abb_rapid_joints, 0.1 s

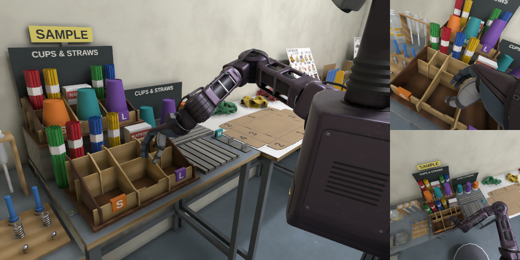R joints 107 39 -115 125 45 -64 127, 499 -43 104, 13 39 -91, 96 -29 1, 28, tips 12 19 105, 20 60 105, 6 60 105, -8 34 54, -18 32 50. Torso joints 568. Base. Camera 116 448 452, 41 -82 -39, -88 -47 5
MoveAbsJ [106.5,38.8,-115.0,124.8,45.3,-63.6,127.3], vmax, fine, tool0;
g_MoveTo 28.3;
Set_thumb [12.4,18.8,104.8];
Set_index [20.3,59.7,105.4];
Set_middle [5.6,59.8,105.4];
Set_ring [-8.1,33.6,54.2];
Set_little [-17.8,32.5,49.9];
Set_torso [568.2];
Set_base [0.0,0.0,0.0];

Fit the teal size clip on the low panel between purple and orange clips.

MoveAbsJ [110.2,49.4,-118.8,127.9,46.0,-58.9,120.6], vmax, fine, tool0;
g_MoveTo 28.4;
Set_thumb [12.4,19.0,104.8];
Set_index [20.3,59.8,105.4];
Set_middle [5.5,60.5,105.5];
Set_ring [-8.1,33.7,54.3];
Set_little [-17.4,32.4,49.9];
Set_base [0.1,0.0,0.0];
